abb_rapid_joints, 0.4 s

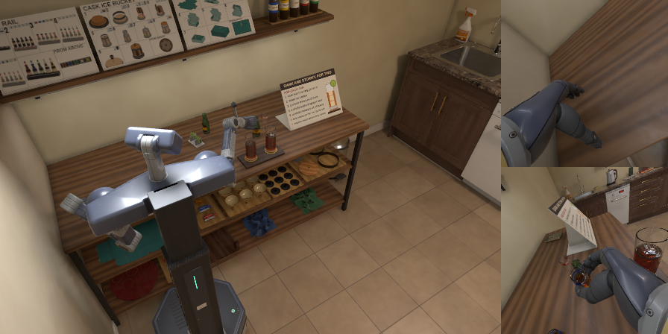R joints 41 48 -6 71 -24 -64 96, 570 -663 151, 75 -30 -59, -37 -93 0, 27, tips 15 26 124, 24 68 126, 6 68 125, -10 43 56, -22 42 51. L joints -5 20 45 128 13 -115 -35, 379 311 63, 0 -4 -100, -100 4 -1, 96, tips 15 12 123, 21 -106 124, 4 -106 125, -13 -107 122, -28 -104 102. Torso joints 553. Base. Camera -966 129 1328, 66 -34 -67, -48 -88 -3
T_ROB_R: MoveAbsJ [41.1,48.3,-6.1,71.1,-24.5,-64.2,96.0], vmax, fine, tool0;
T_ROB_R: g_MoveTo 27.2;
T_ROB_R: Set_thumb [14.9,25.6,123.9];
T_ROB_R: Set_index [23.7,68.0,125.6];
T_ROB_R: Set_middle [5.8,67.6,124.9];
T_ROB_R: Set_ring [-9.8,42.8,55.8];
T_ROB_R: Set_little [-21.9,41.6,50.8];
T_ROB_L: MoveAbsJ [-5.2,20.4,45.3,127.7,13.4,-114.9,-34.5], vmax, fine, tool0;
T_ROB_L: g_MoveTo 96.0;
T_ROB_L: Set_thumb [15.1,12.0,123.1];
T_ROB_L: Set_index [21.1,-105.7,124.2];
T_ROB_L: Set_middle [4.0,-106.2,125.3];
T_ROB_L: Set_ring [-12.5,-106.9,121.5];
T_ROB_L: Set_little [-28.1,-104.4,102.2];
Set_torso [552.7];
Set_base [0.0,0.0,0.0];

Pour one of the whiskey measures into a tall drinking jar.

T_ROB_R: MoveAbsJ [50.0,51.7,-3.8,80.0,-11.1,-71.3,79.4], vmax, fine, tool0;
T_ROB_R: g_MoveTo 12.6;
T_ROB_R: Set_thumb [17.5,46.7,117.2];
T_ROB_R: Set_index [22.1,55.2,122.2];
T_ROB_R: Set_middle [6.3,58.0,121.6];
T_ROB_R: Set_ring [-9.9,43.4,55.6];
T_ROB_R: Set_little [-21.6,41.6,50.8];
T_ROB_L: MoveAbsJ [-5.1,20.6,45.3,127.7,13.3,-115.1,-34.6], vmax, fine, tool0;
Set_base [0.0,0.2,0.0];
